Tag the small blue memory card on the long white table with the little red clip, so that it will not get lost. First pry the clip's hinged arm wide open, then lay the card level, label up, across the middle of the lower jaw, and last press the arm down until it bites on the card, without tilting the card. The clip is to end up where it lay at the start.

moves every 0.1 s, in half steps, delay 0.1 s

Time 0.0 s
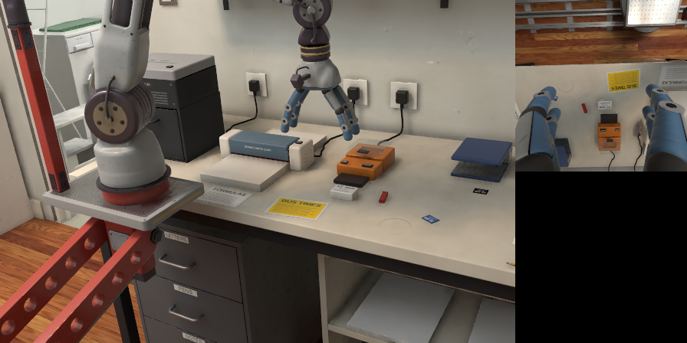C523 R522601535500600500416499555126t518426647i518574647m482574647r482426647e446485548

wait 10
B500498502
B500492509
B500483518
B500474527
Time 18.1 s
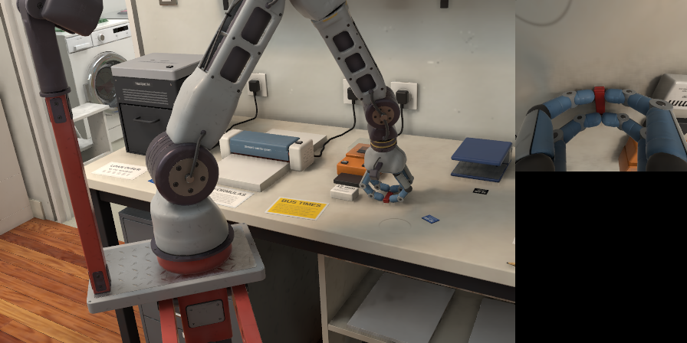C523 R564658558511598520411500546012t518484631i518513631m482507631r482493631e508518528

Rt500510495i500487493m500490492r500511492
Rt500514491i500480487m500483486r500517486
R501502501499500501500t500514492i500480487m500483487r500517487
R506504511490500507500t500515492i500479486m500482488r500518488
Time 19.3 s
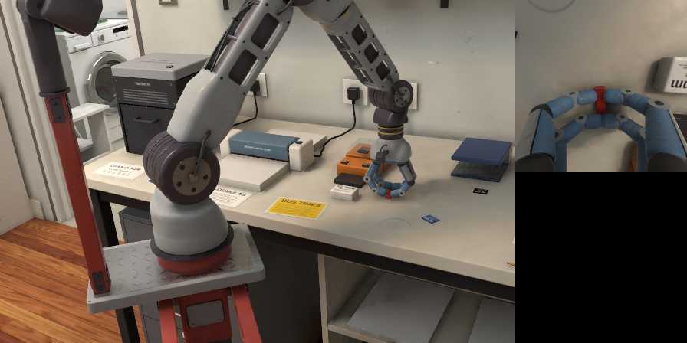C523 R566658562497600492411501546008t518488631i518512631m482506626r482495626e513524539

R493536490477500514500t500514490m500482491r500517491
R491540486477500514500
R489542480476502516500
R486542477476502516500m500482495r500517495
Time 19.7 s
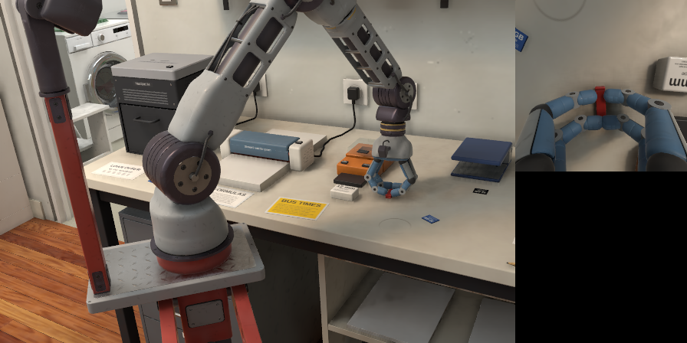C523 R566658562491598481411501546008t518488631i518512631m482507623r482495623e515528543

R484542473477500514500
R484544476480500514500
R483542477482502513500
R484534482485502513500
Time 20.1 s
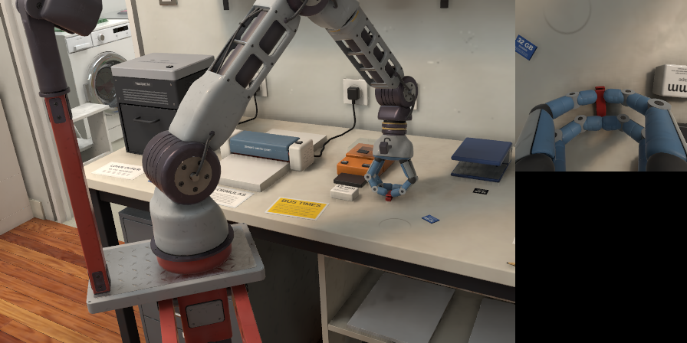C523 R566658559488595473411502545008t518488631i518511631m482507623r482494623e516529544

R487524487
R491516492487500510500
R493510496484500510500
R494508497479500513500
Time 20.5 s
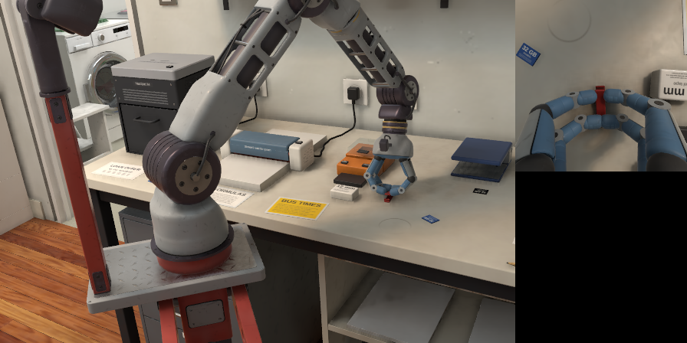C523 R565657558485593468411501546008t518487631i518511631m482506626r482494626e517530545

R496506499476502516500m500482491r500518490
R497504500472502517500
R499504499469500517500
R500504500469500517500
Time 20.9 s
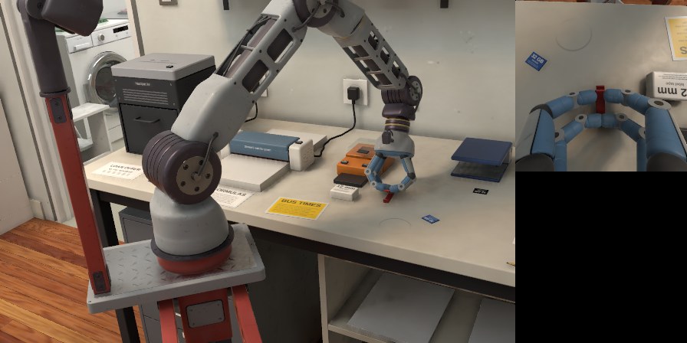C523 R564655558476585453411501546008t518487631i518511631m482505628r482495628e520536550

R499506501469500517500
R499506501469500517500
R499508501469500517500
R499508501469500517500
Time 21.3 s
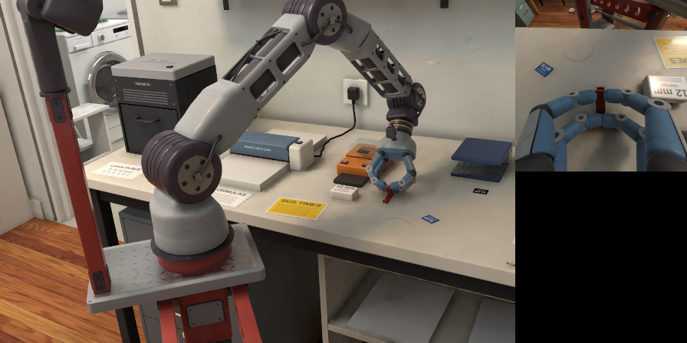C523 R564654558467570436411500546008t518487631i518511631m482505628r482495628e525547557

R499510501469500517500
R500512500469500517500
R500512500470500516500
R499512499482500510500
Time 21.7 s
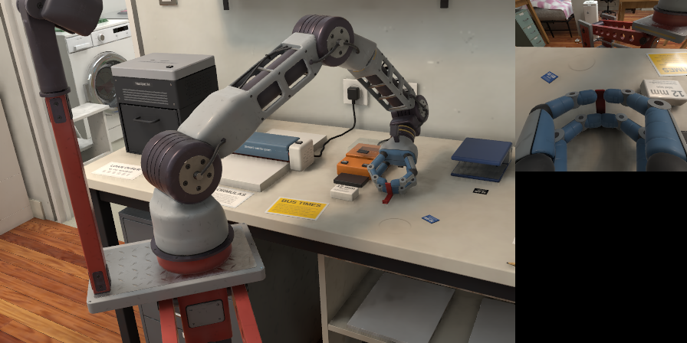C523 R564653559461550423411500546008t518487631i518511631m482505628r482495628e529560564

hold
hold
hold
hold
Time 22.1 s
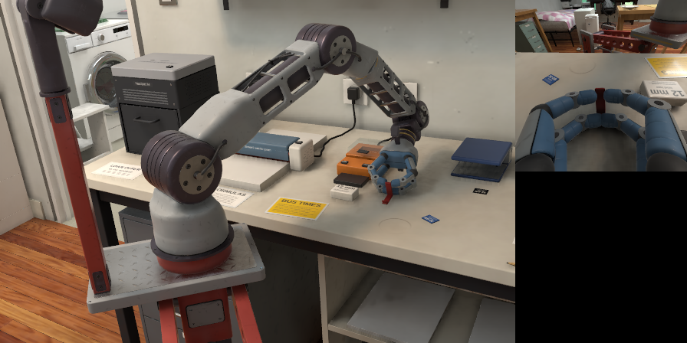C523 R565654559459545420411501546008t518487631i518511631m482505628r482495629e531565565

R497506497
R497504497t501511492i500483489m500486491r500514491
Rt500504498i500494497m500495498r500505498
Rt500499500i500500501m500499500r500501500
Ri500501500m500501500r500499500
Rt500499500
